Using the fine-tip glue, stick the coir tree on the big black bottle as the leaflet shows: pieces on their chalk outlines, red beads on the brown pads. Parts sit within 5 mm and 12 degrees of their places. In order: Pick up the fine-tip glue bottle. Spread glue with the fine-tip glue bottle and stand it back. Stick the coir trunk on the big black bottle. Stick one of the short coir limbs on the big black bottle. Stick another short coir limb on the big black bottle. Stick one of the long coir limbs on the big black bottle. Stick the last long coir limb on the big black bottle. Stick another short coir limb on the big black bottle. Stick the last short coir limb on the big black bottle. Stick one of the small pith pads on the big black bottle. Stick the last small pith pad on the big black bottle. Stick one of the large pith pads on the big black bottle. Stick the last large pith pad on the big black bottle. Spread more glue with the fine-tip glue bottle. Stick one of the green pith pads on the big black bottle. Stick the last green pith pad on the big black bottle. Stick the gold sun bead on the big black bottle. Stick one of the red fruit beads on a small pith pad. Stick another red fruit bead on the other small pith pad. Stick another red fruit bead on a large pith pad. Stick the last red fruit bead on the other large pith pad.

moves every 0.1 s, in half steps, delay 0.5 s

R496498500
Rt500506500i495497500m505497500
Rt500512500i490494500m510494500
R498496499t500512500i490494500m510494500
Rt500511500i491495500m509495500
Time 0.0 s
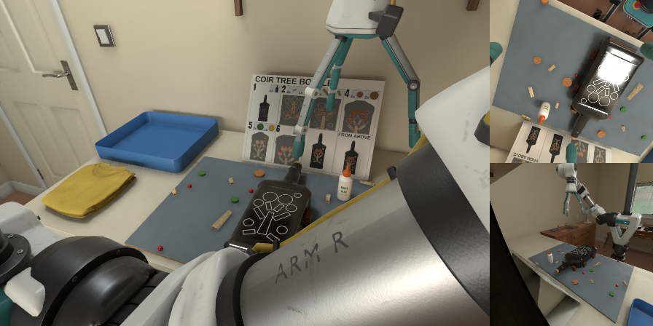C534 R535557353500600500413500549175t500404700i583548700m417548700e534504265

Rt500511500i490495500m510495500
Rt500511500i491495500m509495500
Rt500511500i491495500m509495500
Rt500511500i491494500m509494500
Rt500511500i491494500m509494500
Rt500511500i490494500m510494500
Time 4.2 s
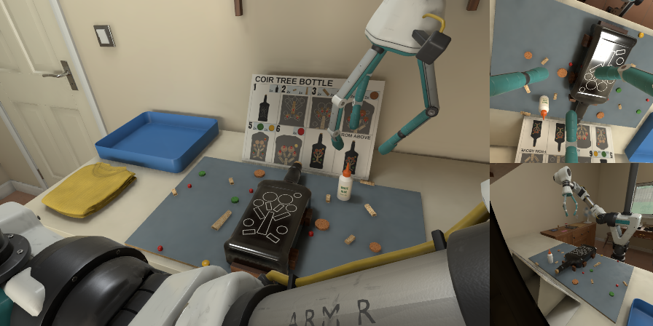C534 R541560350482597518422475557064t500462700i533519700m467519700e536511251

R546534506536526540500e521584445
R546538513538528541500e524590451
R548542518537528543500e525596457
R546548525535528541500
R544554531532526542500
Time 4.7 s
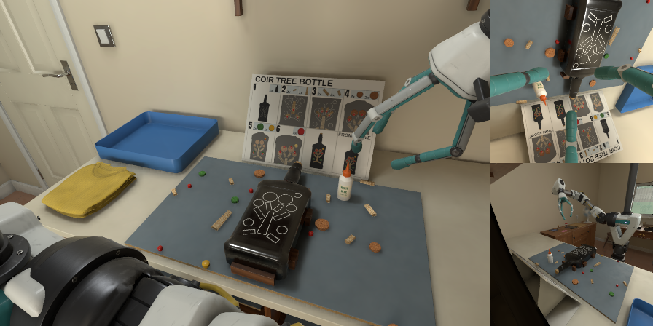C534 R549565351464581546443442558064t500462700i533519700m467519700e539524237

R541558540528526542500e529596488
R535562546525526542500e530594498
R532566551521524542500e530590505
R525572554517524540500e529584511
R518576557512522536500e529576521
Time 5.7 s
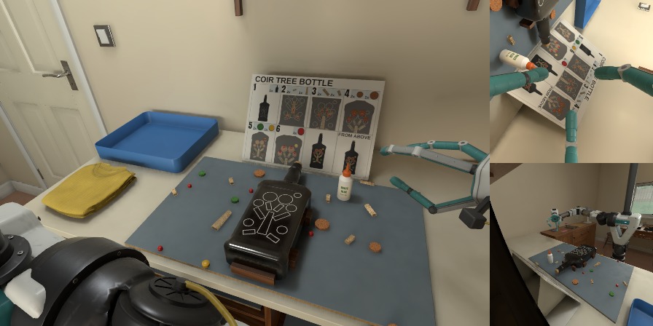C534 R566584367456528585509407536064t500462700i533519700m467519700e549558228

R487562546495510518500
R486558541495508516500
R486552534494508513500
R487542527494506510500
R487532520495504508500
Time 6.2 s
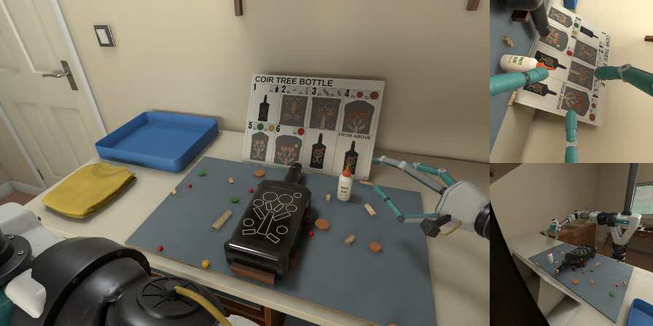C534 R568600380461517591534411532064t500462700i533519700m467519700e554571234

R490520515
R492512509498502503500
R495504504
hold
hold
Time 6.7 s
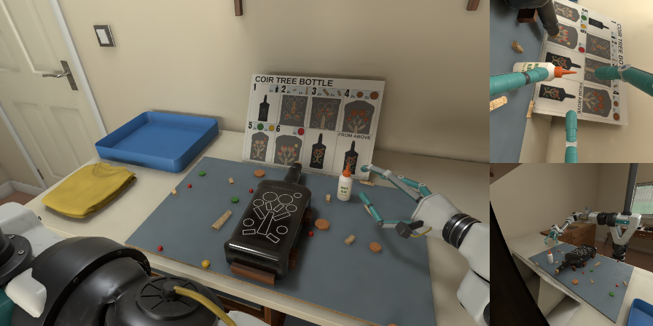C534 R565612388464517592545417533064t500462700i533519700m467519700e557576239

R490510520
R482524543
R472542570
R469552582
R468550577
R472542563
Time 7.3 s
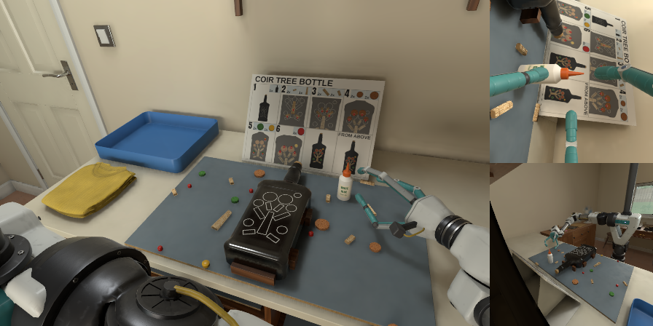C534 R565615390465517592547418533064t500462700i533519700m467519700e558577242

R479530544
R484520528
R490510515
hold
hold
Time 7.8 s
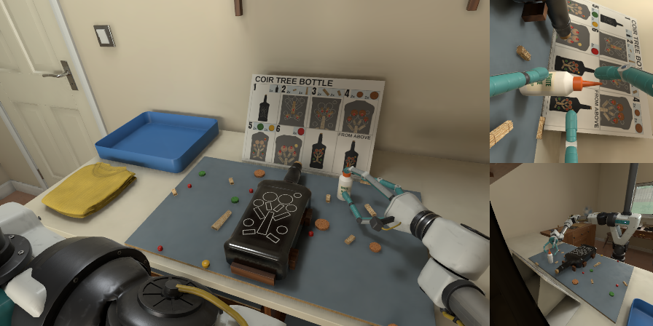C534 R560623403464517592547418533064t500462700i533519700m467519700e562584252

Rt500503500i497499500m503499500
Rt500505500i495498500m505497500
Rt500505500i495497500
Rt500505500i496497500m505497500
Rt500505500i496497500m505497500
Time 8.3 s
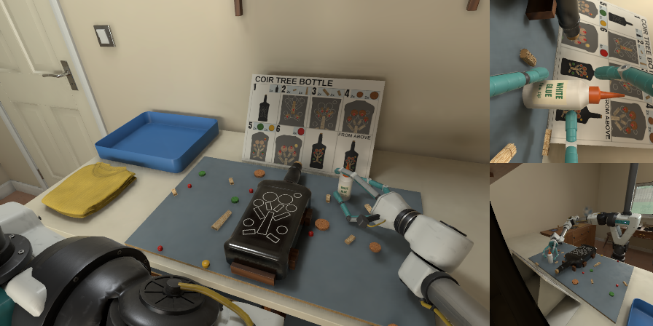C534 R558628409465517592547418533064t500462700i533519700m467519700e563588258

Rt500505500i495497500m505497500
Rt500505500i495497500m505497500
Rt500500499i495497500m501500500
Rt500499500i495497500
Ri495497500
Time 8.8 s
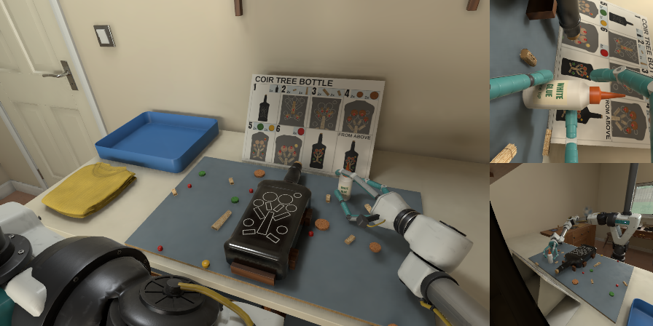C534 R557628409465517592547418533048t500470700i527515700m474515700e563588258

Ri495497500m500499499
Rt500502500i497498499m504497499
Rt500507498i492496497m510494497
Rt500509498i489494496m513493497
hold
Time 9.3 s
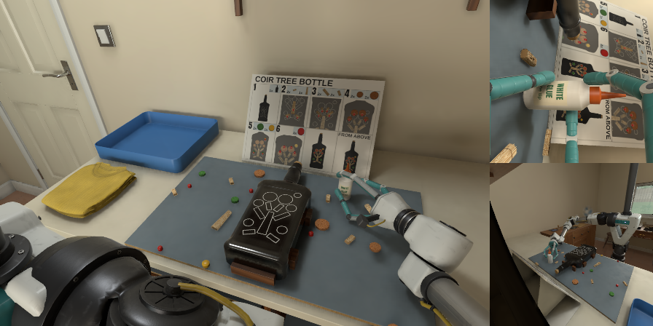C534 R557628409465517592547418533042t500470700i520511700m475515700e563588258

Rt500506499m512493497
hold
Rt500505499
hold
hold
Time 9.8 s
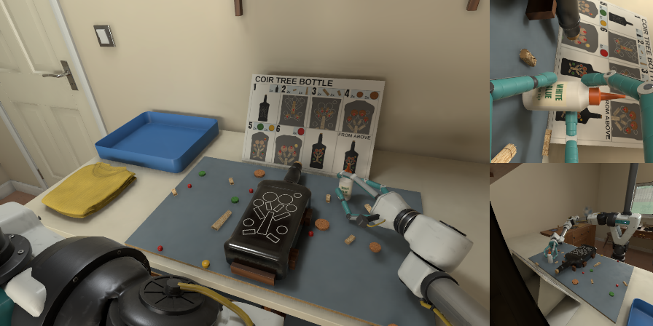C534 R557628409465517592547418533037t500474699i518510699m476514699e563588258

R497484501
R497466501i489496497
R497440501
R497422498t500505499i494498499m509495498
R497424498t500504500i499498500
R498438499t500498502i505501503m496502503
R497462501t500501502i502500503m499501503
Rt500502501i500500502
Rt500505500i496498500m504498500
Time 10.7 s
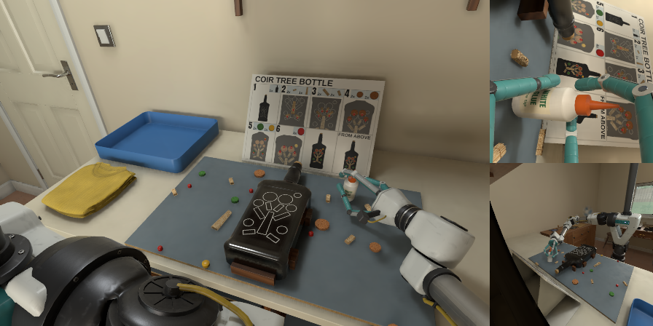C534 R557622410465517592547418533018t500479698i508506696m487508697e563585256

Rt500505500i496498500m504497500
Rt500505500i496498500m504497500
Rt500505500i496498500m504498500
Rt500505500i496498500m504498500
Rt500505500m504498500
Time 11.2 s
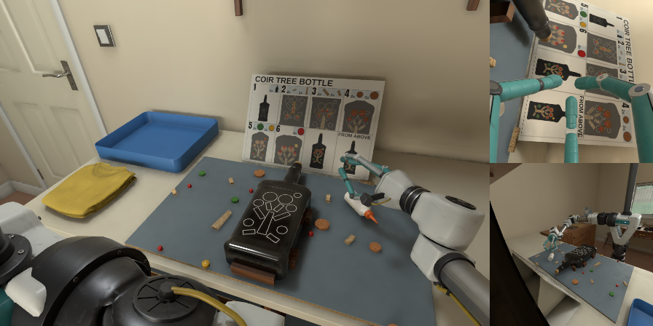C534 R557613410465517592547418533018t500482700i510505699m486508700e563583255

R497498498499500497500t500499500i506504500m498501500
R499498494498496480500t500492500i511506500m493504500
R502496489498492458500t500486500i515509500m488507500
R506494483495482430500t500484500i515509500m486508500
R507496481492474412500t500484500i515509500m485509500
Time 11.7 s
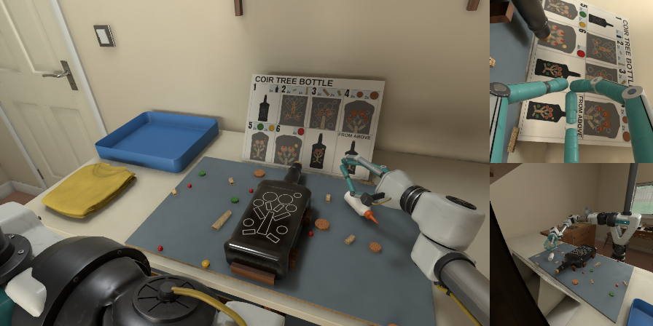C534 R557613410465517592547418533002t500490700i503502700m492504700e563583255

R510496480491466399500t500488500i512507500m488507500
R509498482488460395500i507504500m493504500
R510498485487452397500
R510498485485446400500
R510498488483440404500
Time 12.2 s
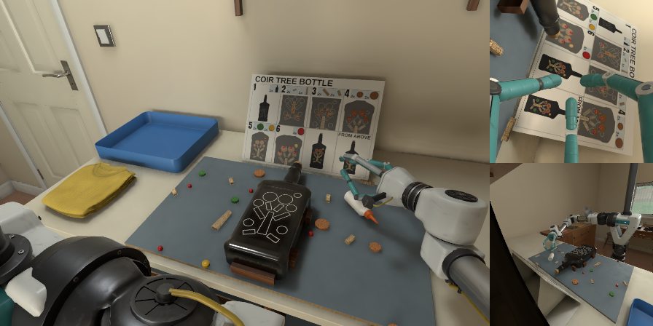C534 R558613408465528590522409536037t500474700i521513700m479512700e563580255

R508496488483434408500
R506494490481428414500e513470565
R504496490479424418500
R505496492477420424500
R504496490477416428500
